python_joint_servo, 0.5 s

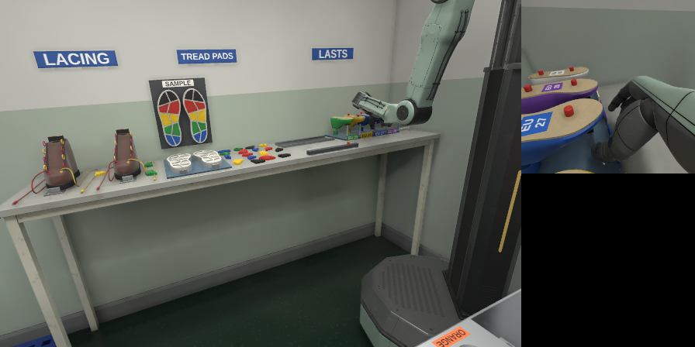R joints 53 10 92 -55 -88 121, 240 -542 877, 3 -63 -78, -97 -20 13, 48, tips 19 10 149, 19 103 150, 8 52 90, -13 48 80. Torso joints 671. Base. Camera 292 1085 1111, 38 -87 -31, -92 -38 -7
arm.servo_j([0.929, 0.173, 1.614, -0.967, -1.531, 2.103])
arm.gripper.move(0.048)
arm.move_thumb(0.019, 0.010, 0.149)
arm.move_index(0.019, 0.103, 0.150)
arm.move_middle(0.008, 0.052, 0.090)
arm.move_ring(-0.013, 0.048, 0.080)
torso.move(0.671)
base.move(0.000, 0.000, 0.000)

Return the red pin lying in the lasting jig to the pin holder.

arm.servo_j([0.922, 0.180, 1.627, -0.946, -1.560, 2.083])
arm.gripper.move(0.027)
arm.move_thumb(0.019, 0.022, 0.149)
arm.move_index(0.019, 0.088, 0.150)
arm.move_ring(-0.013, 0.049, 0.080)
